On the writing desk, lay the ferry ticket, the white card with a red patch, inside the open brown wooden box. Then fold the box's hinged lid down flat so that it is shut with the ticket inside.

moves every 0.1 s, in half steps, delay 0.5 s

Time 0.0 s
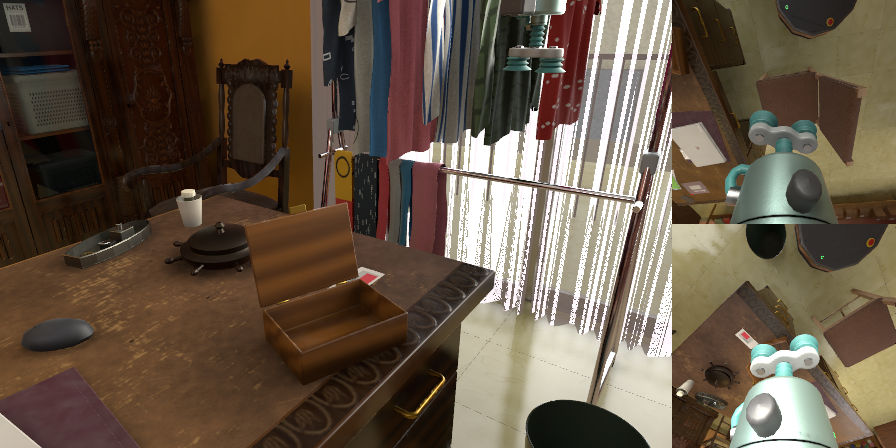C522 R558511399500600500548500412040e596403359 L556498291500600500548500412040e627421270

hold
R496508504500504500500
R485522511500510500500
R473542520500518500500 L500500500
R458560529500526500500
R451574535500532500500
R449580536500534500500
R447580536500536502500
R447580536500536502500
R447580538500536502500
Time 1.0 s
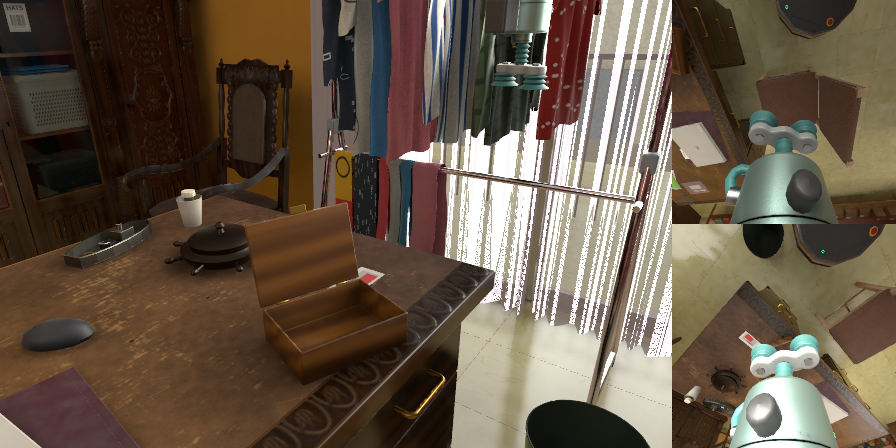C522 R554517402500600500539500408040e590405362 L556498291500600500548500412040e627421270

R447580538500536502500
R445580538500536502500
R445580536500536500500
R447580536500536500500
R447580538500538502500
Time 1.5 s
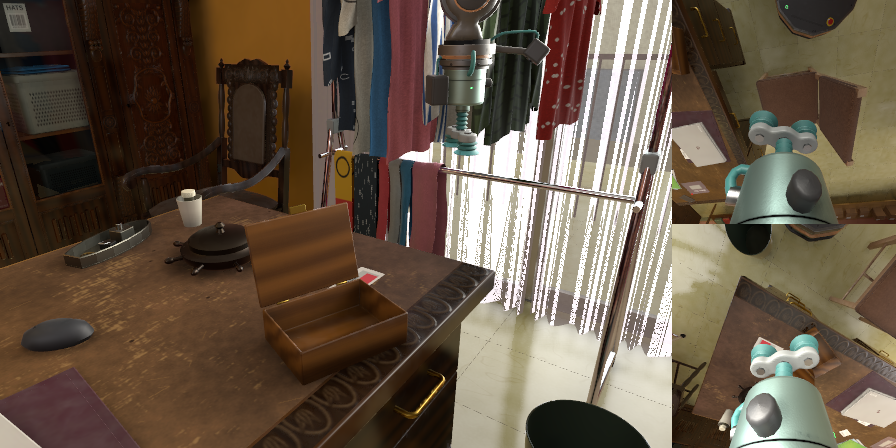C522 R539538412501600500508500400040e569420376 L556498291500600500548500412040e627421270

R445580538500536502500
R445580538500536502500
R447578536502536502500
R449574534502534502500
R458560529500528502500
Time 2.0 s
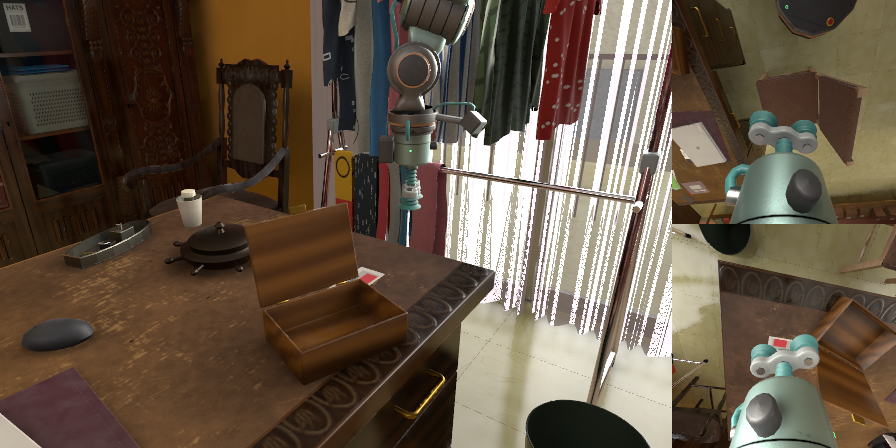C522 R525560422501600500474500403040e555440390 L556498291500600500548500412040e627421270

R468544522500520502500
R481526513500512502500
R494510504
hold
hold
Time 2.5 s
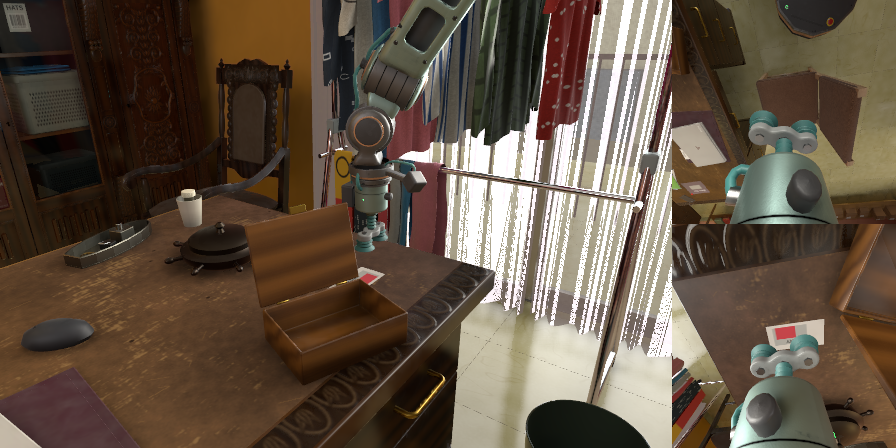C522 R511581432501600500445500417040e550463404 L556498291500600500548500412040e627421270

hold
hold
R498516496500500500460
R497532492
R497544492
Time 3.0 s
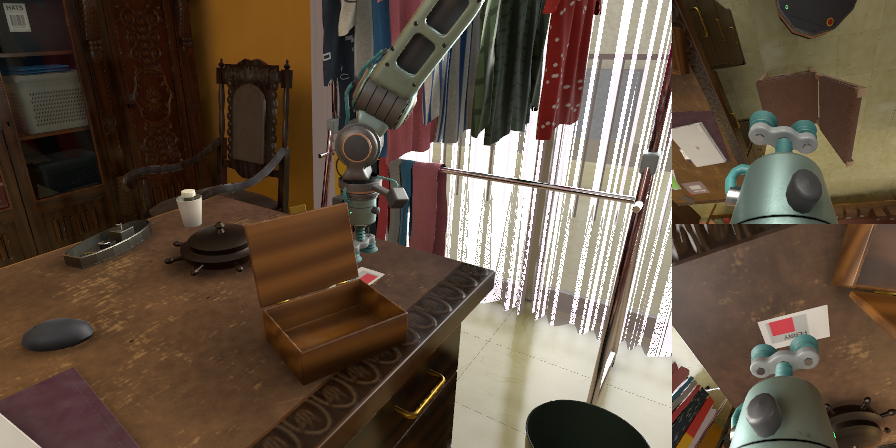C522 R508586435500600500439500421040e550472408 L556498291500600500548500412040e627421270

R496546494
R498538496
R500526498
R502514500
hold
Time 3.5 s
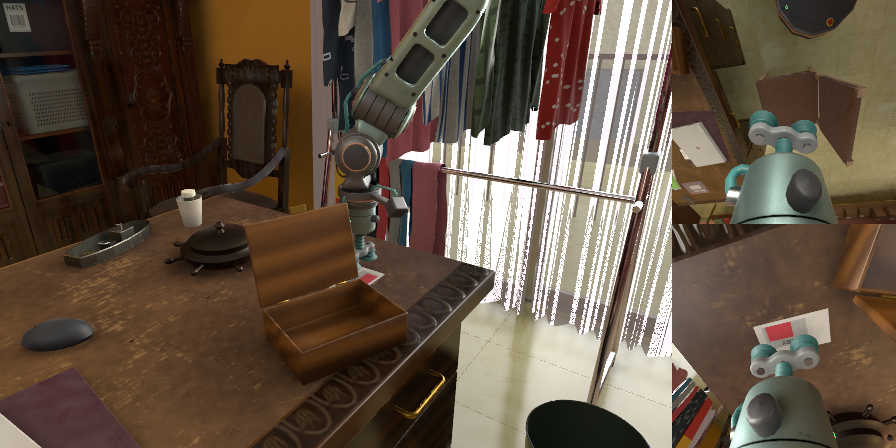C522 R507591433500600500439500421000e549475408 L556498291500600500548500412040e627421270

hold
hold
R504492500
R512472501
R534454498500502500500
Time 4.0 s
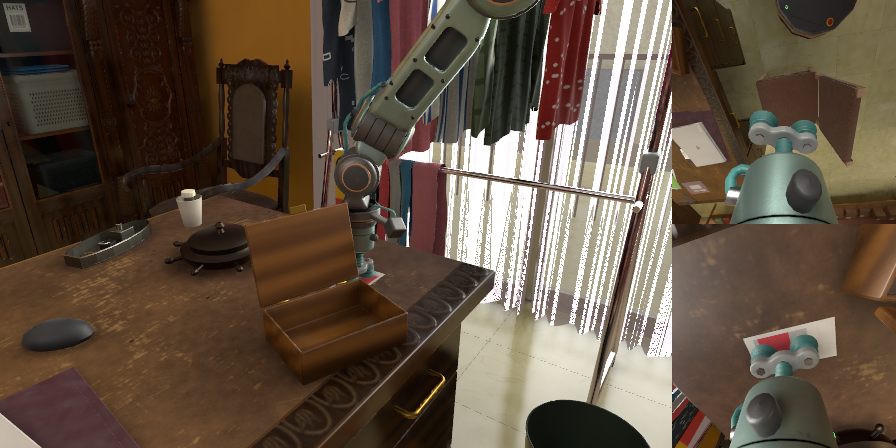C522 R507597433500600500439500421000e549483408 L556498291500600500548500412040e627421270

R559446492500504500500
R574442475500508500500e504412474
R576444453500514498500e505416464
R561454428500518498500e507424458
R539466409500520498500
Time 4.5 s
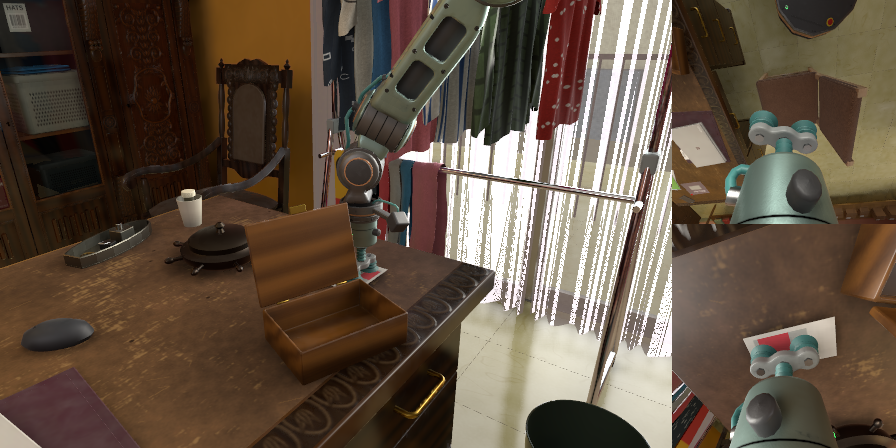C522 R509594433500600500439499421000e549479408 L556498291501600500548500412040e627421270

R505476402500522498500
R470484408500522498500
R437494421500518498500
R415500432500516500500
R406502439500514500500
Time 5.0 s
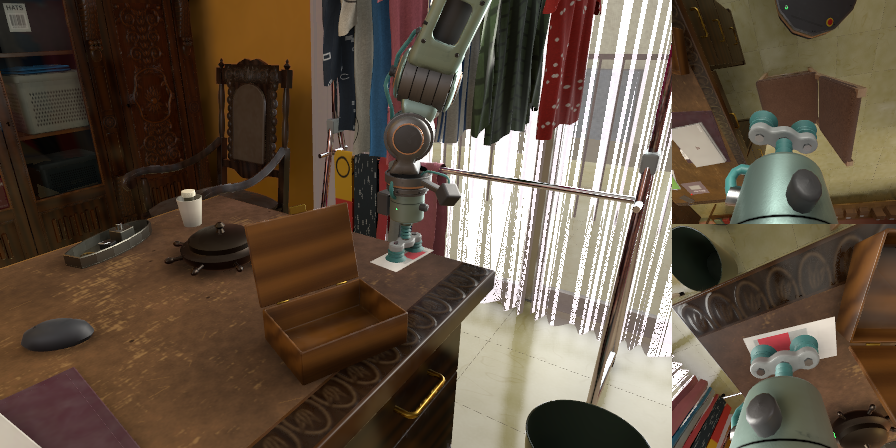C522 R526580421499600500430499429000e550457401 L556498291501600500548500412040e627421270

R412502444500512500500
R431500455500510502500
R452500471500508502500
R475500484
R492500495
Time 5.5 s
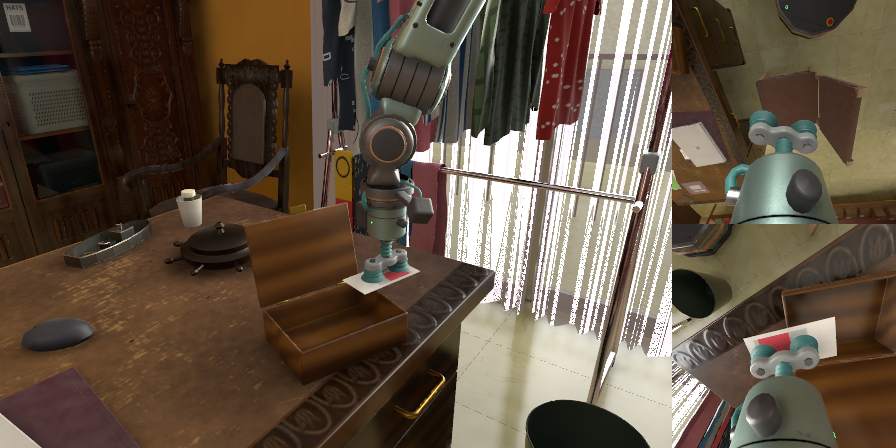C522 R513578399500600500418500442000e549455390 L556498291500600500548500412040e627421270

hold
hold
R502512500
R502528500
R502546500
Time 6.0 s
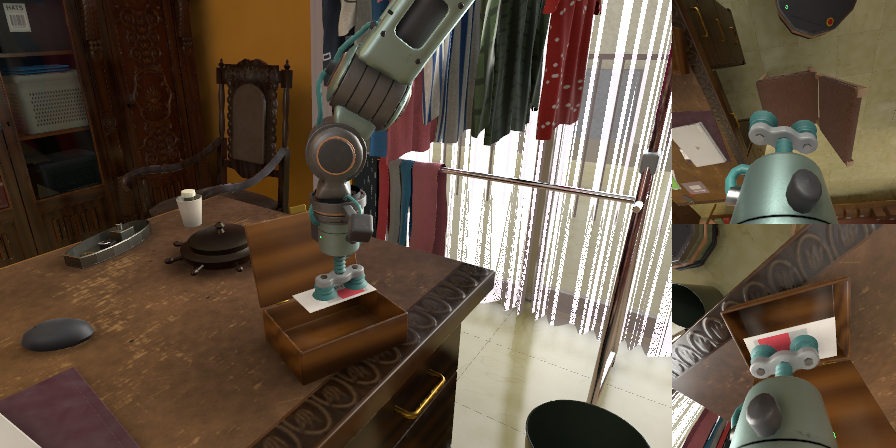C522 R499578391500600500415500448000e547462385 L556498291500600500548500412040e627421270

R502556500
R502556500
R500550500
R500540500
R502528502
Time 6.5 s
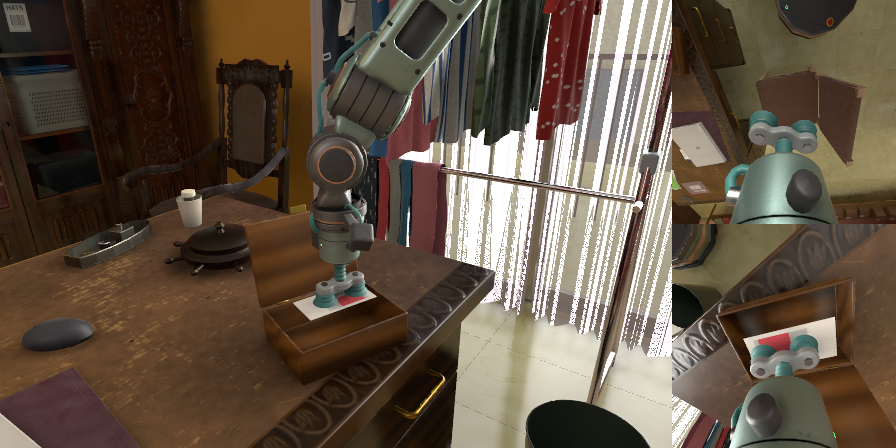C522 R499581391500600500415500448000e547465385 L556498291500600500548500412040e627421270

R502518500
R500512500500502502530
R500508500
hold
hold
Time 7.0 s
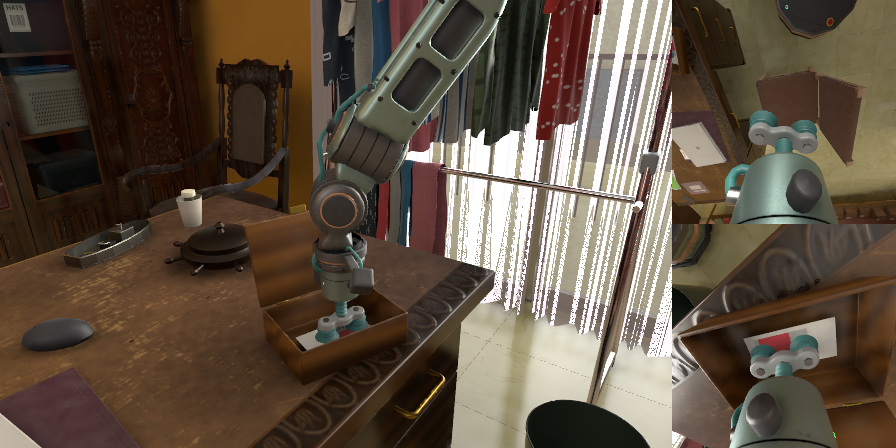C522 R499595391500600500415500448000e545477385 L556498291500600500548500412040e627421270

hold
hold
hold
hold
hold
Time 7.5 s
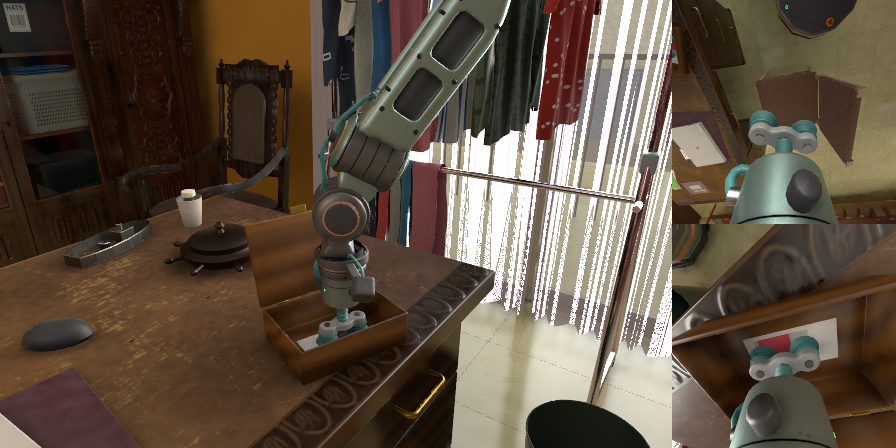C522 R499597391500600500414500449040e545480385 L556498291500600500548500412040e627421270

R500486500
R500466500
R498440500
R494420500500504498500
R484410501500514498500
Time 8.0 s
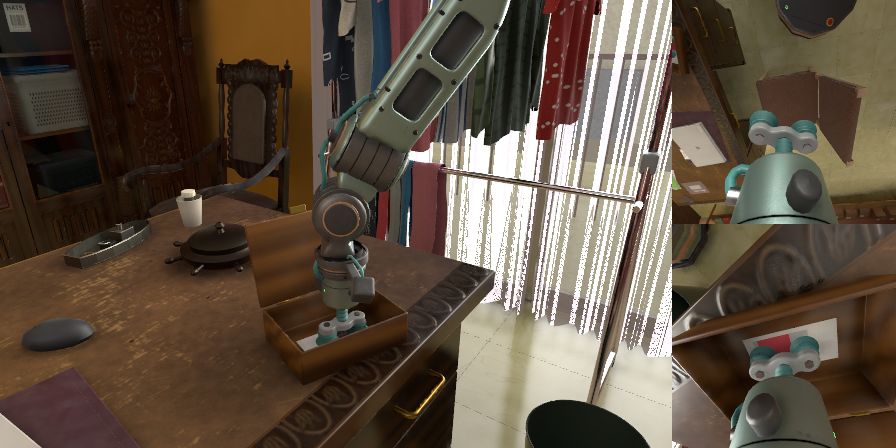C522 R499597391499600500414500449040e545480385 L556498291500600500548500412040e627421270

R476410502500524500500
R470418506500530500500
R465422508500532498500
R463426509500532498500
R461428515500534500500
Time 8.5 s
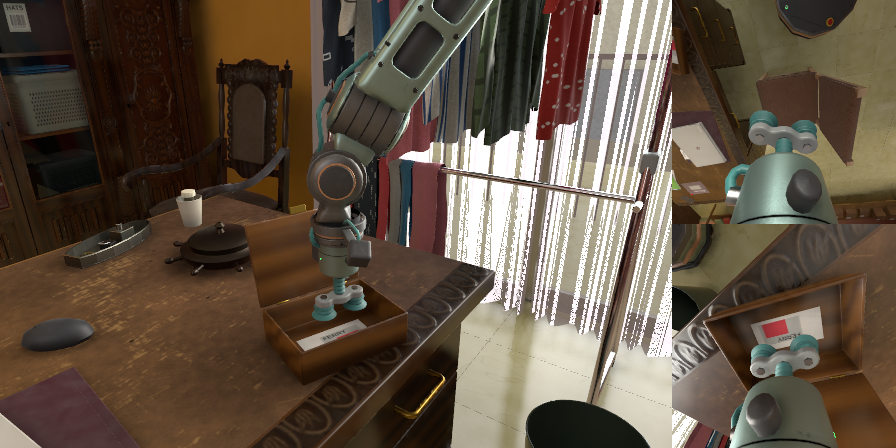C522 R498583391500600500413500451040e546469386 L556498291500600500548500412040e627421270

R460438529500532500500
R461448541500528500500
R467464540500522500500
R476480530500514500500
R489492517
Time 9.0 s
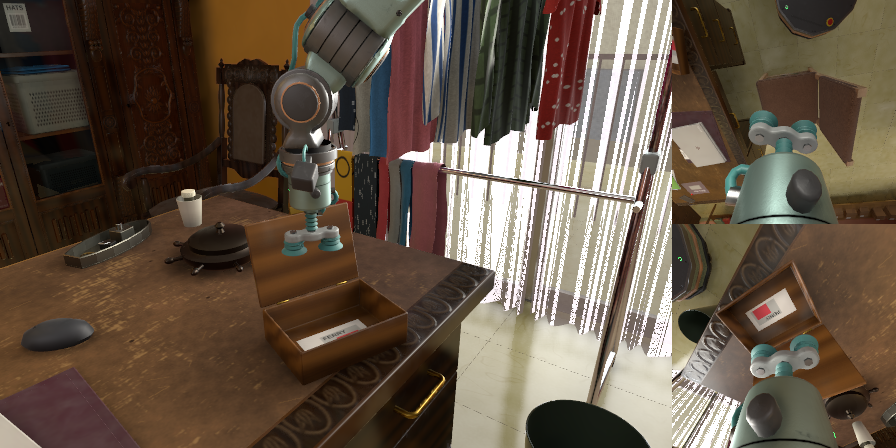C522 R490564392500600500403500474040e549456389 L556498291500600500548500412040e627421270

hold
hold
hold
R500510498
R500522498
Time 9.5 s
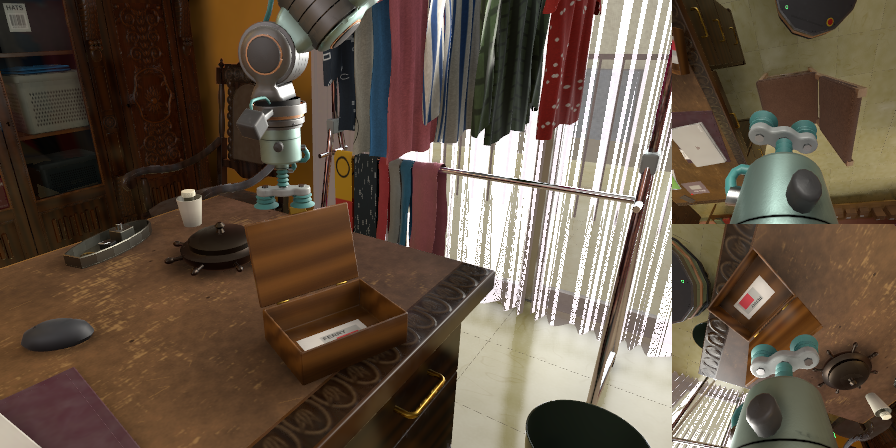C522 R481551402500600500400500498040e550456394 L556498291500600500548500412040e627421270

R502530500
R502530500
R500526500
R500520498502500502500
R505512490506500504500
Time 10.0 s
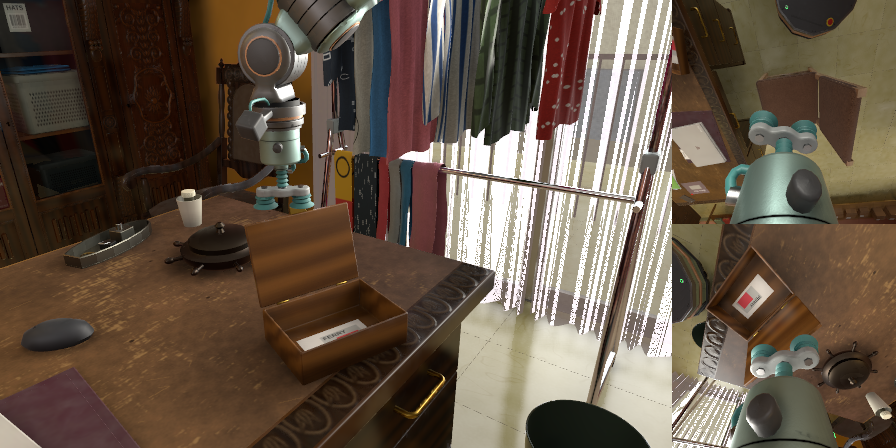C522 R481553402500600500400500497040e549457395 L556498291500600500548500412040e627421270

R511502483512500507500
R516498473517500509500e503466452
R518498467521500512500
R521500465523500514500
R520504467523500514500
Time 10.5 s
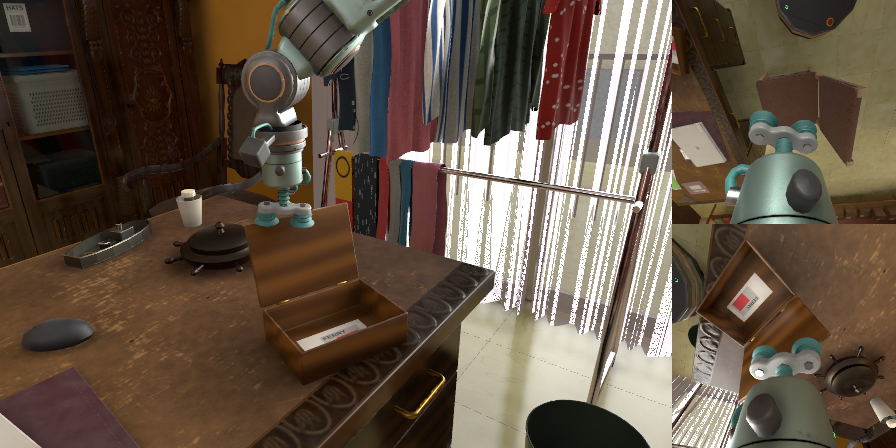C522 R481559402499600501400499497040e548462394 L556498291500600500548500412040e627421270

R520506469523500514500
R520508469523500514500
R520512467523500514500
R520514467521500514500
R520516467521500514500
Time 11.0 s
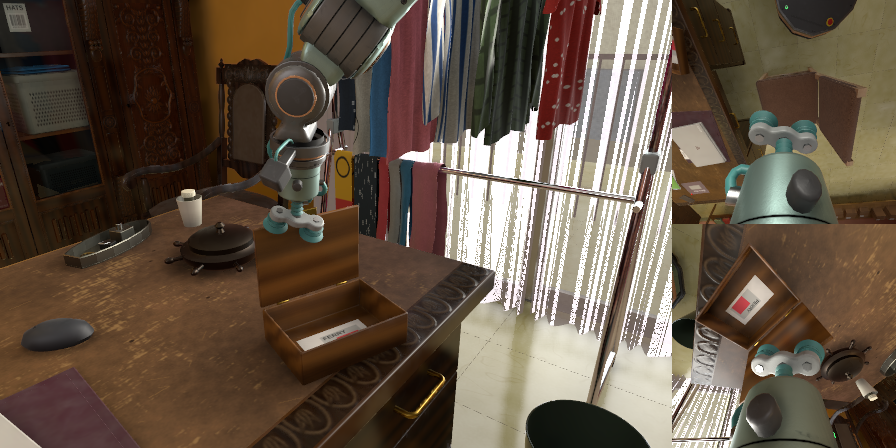C522 R486559394488598519401489496040e549454383 L556498291500600500548500412040e627421270

R520520467523502514500
R521526465523502514500
R521530465523500514500
R518536469523500514500
R518540473523500514500
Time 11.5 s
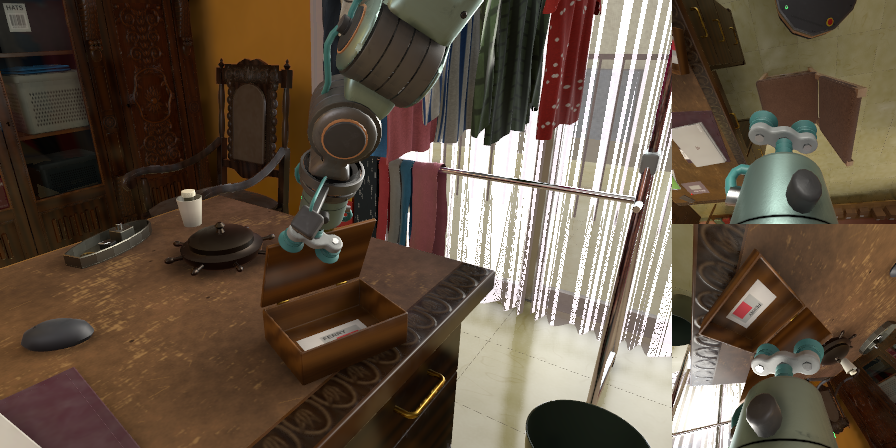C522 R491562386476589538403477493040e551452366 L556498291500600500548500412040e627421270

R514538477521500512500
R511536483519500511500
R509538485517500511500
R509540487515500509500
R509542489514500507500
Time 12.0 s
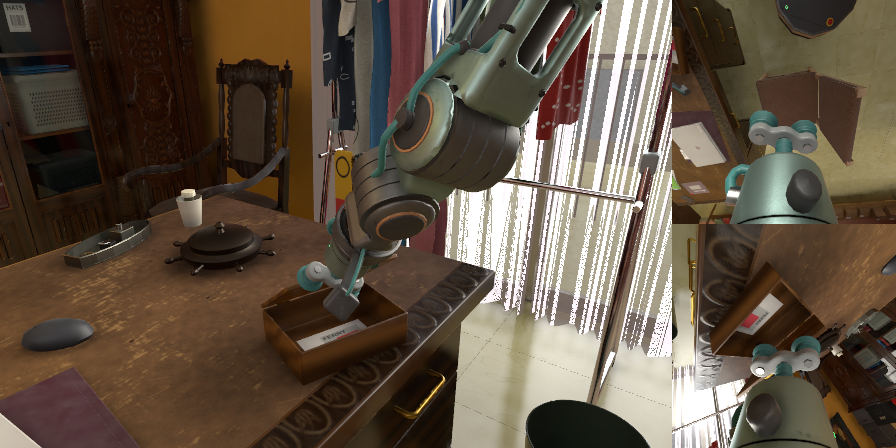C522 R496570377466576556406467487040e554462347 L556498291500600500548500412040e627421270

R507542492512500507500
R504536494508500505500
R504528496504500502500
R502514498
hold
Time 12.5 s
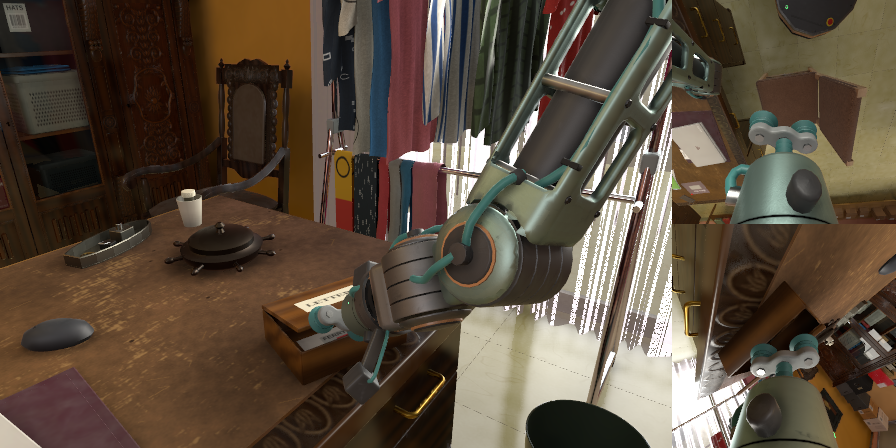C522 R499580373459562567410461481040e558480336 L556498291500600500548500412040e627421270

R500500500
hold
R502500498
R507498488
R514492475
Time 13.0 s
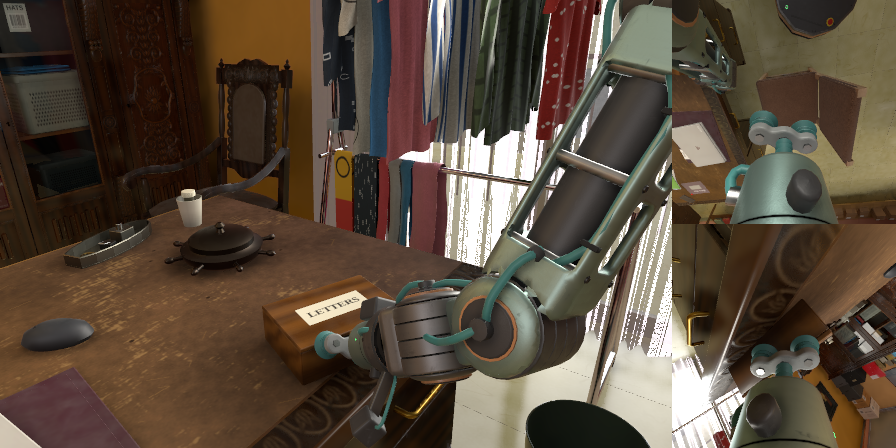C522 R500587371458558570411459479040e561492333 L556498291500600500548500412040e627421270

R518478469496498496500e509462481
R518460469493496491500e505434484
R518438473487494485500e498402498 Le500500498
R516422475483492479500e495380514
R514418477482492477500e498378524
R512424479481492479500e506390525
R509440483485494483500e506418525
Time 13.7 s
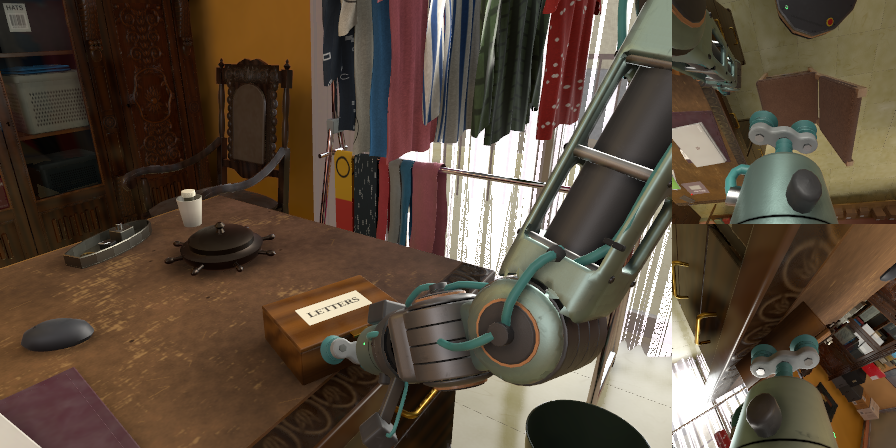C522 R502585367458559569411460479040e562489331 L556498291500600500548500412040e627421270

R507458488491496487500
R504478494
R500494498
hold
hold
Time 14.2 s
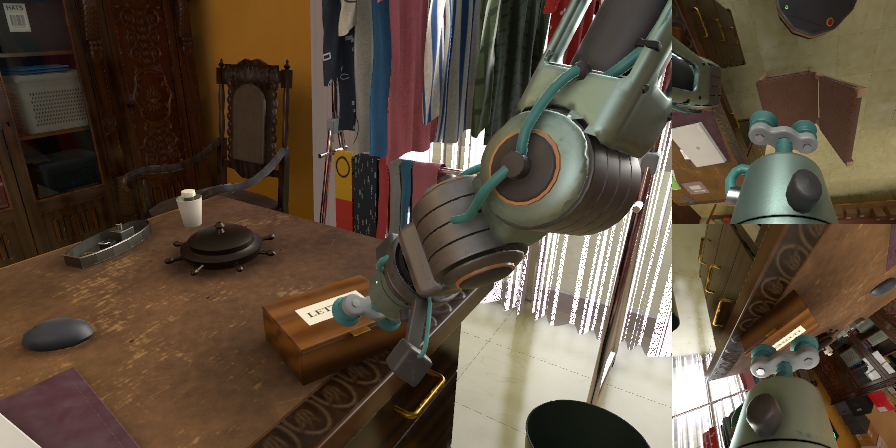C522 R506568361464573558407471478040e562460333 L556498291500600500548500412040e627421270

hold
hold
hold
hold
hold
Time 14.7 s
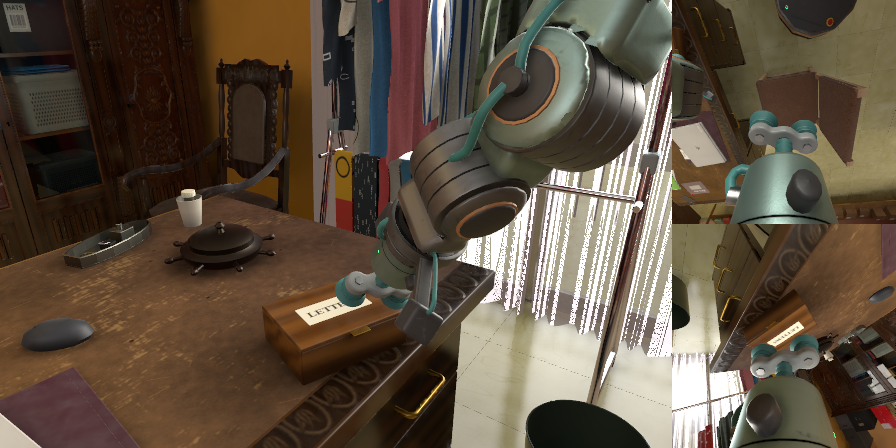C522 R507561359468579553406477477040e563453336 L556498291500600500548500412040e627421270

hold
hold
hold
hold
hold
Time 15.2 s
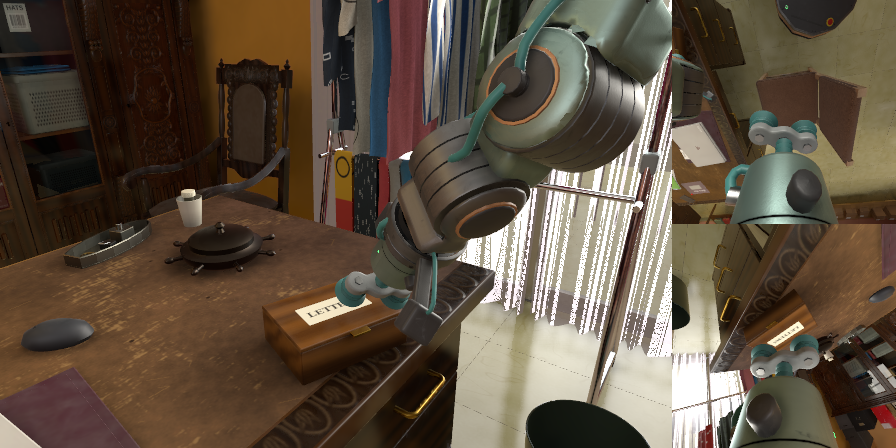C522 R507561359468579553406477477040e563453336 L556498291500600500548500412040e627421270

hold
hold
hold
hold
hold
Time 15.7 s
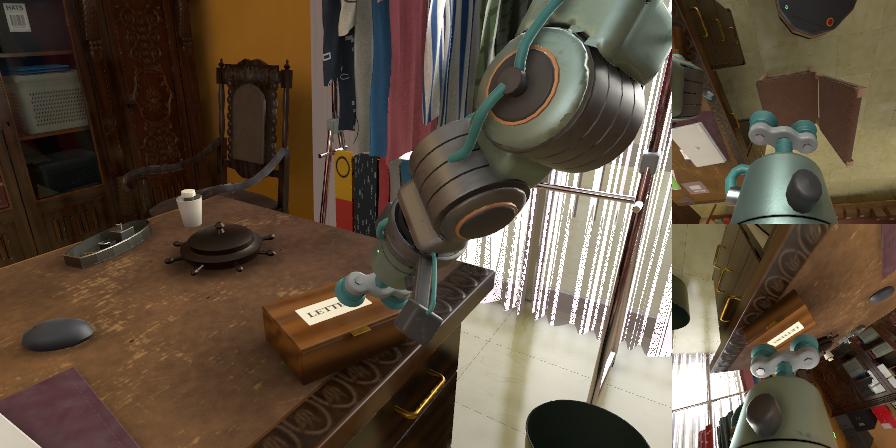C522 R507561359468579553405477477040e563453336 L556498291500600500548500412040e627421270

done
